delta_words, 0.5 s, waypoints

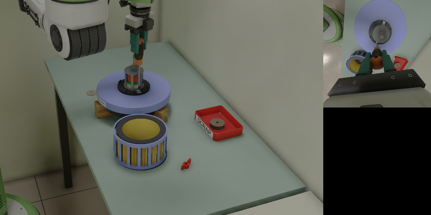R -54 715 1489, -3 100 3, 62 0 79, 31. Base. Camera 998, 2 54 84, 100 -3 0

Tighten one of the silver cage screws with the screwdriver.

R left 2 up 1 near 3 ccw 63 close 9 B500500500
